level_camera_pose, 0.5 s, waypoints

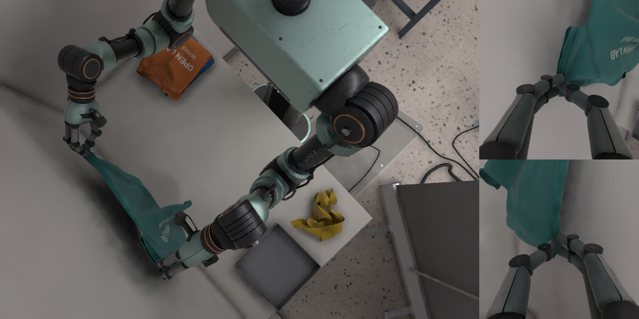R -410 889 122, -21 63 -75, -52 -72 -45, 0, tips 0 -9 146, 12 3 148, -12 3 146. L -159 765 -154, -71 55 -43, 42 83 36, 0, tips 0 7 146, 12 -1 147, -12 -6 147. Base. Camera 1322, 0 99 10, 100 0 0
R398722280479563425448428455000t500500500i500500500m500500500 L460691211429555457542583536000t500500500i500500500m500500500 B500500500

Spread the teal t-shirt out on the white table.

R396719279479561424451426455001t500515493i500486494m500490495 L459687210429553454539585536000t500486493i500511495m500511495
